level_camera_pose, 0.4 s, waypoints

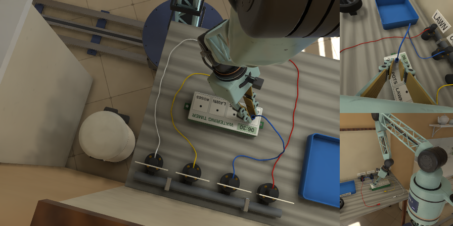R 257 963 196, 40 85 -34, -64 0 -77, 21. Base. Camera 1036, 0 98 20, 100 0 0
R564741299540585466436500423021 B500500500

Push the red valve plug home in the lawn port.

R564740299541585466437500423034
